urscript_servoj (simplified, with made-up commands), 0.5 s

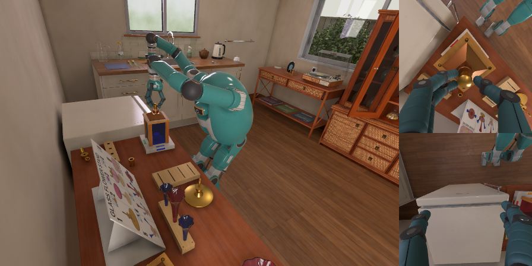R joints 101 119 -45 115 123 -111 -58, 324 -414 330, 0 0 -100, 0 100 0, 126, tips 0 -75 146, 12 74 147, -12 74 147. L joints 127 40 -69 92 -73 101 -147, 454 -7 267, 2 2 -100, -66 76 0, 27, tips 0 23 146, 12 -21 146, -12 -21 147. Torso joints 406. Base. Camera 818 1030 737, -47 -72 -51, -86 51 8
right: servoj([1.7571, 2.0725, -0.7868, 2.0031, 2.1452, -1.9319, -1.0125])
right: rq_move(0)
right: set_thumb([0.000, -0.075, 0.146])
right: set_index([0.012, 0.074, 0.147])
right: set_middle([-0.012, 0.074, 0.147])
left: servoj([2.2250, 0.7064, -1.1984, 1.6014, -1.2718, 1.7669, -2.5645])
left: rq_move(200)
left: set_thumb([0.000, 0.023, 0.146])
left: set_index([0.012, -0.021, 0.146])
left: set_middle([-0.012, -0.021, 0.147])
set_torso([0.406])
set_base([0.000, 0.000, 0.0000])

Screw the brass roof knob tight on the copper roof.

left: servoj([2.2422, 0.7083, -1.2241, 1.5936, -1.2530, 1.7547, -2.2588])
left: rq_move(194)
left: set_thumb([0.000, 0.025, 0.146])
left: set_index([0.012, -0.023, 0.146])
left: set_middle([-0.012, -0.024, 0.147])
